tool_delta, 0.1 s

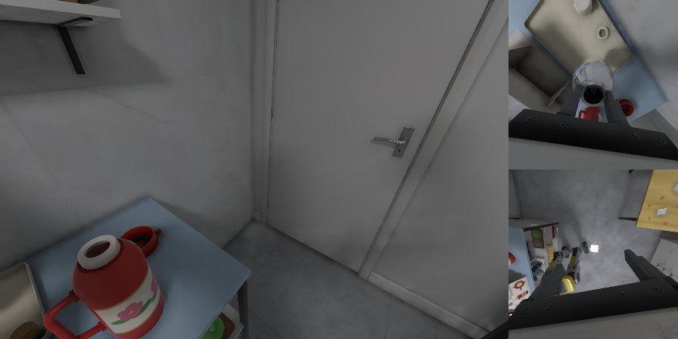R 466 34 91, 0 100 0, 96 0 -28, 110. L -633 221 164, 0 100 0, 1 0 100, 41. Base. Head 16 31. Camera 563, 0 52 86, 100 0 0

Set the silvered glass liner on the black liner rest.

R500500500 L467543493500500500494 B500500500
